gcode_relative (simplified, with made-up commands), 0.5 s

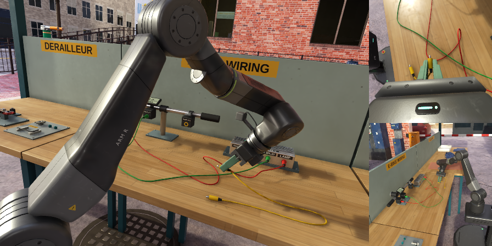R 509 -247 880, 12 60 -79, 98 -20 0, 11. Base. Camera -145 -336 1208, 90 33 -30, 37 -93 9

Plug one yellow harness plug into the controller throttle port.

G91 G1 X39.5 Y0.4 Z0.2 A-0.3 B0.1 C-20.3 S0.5
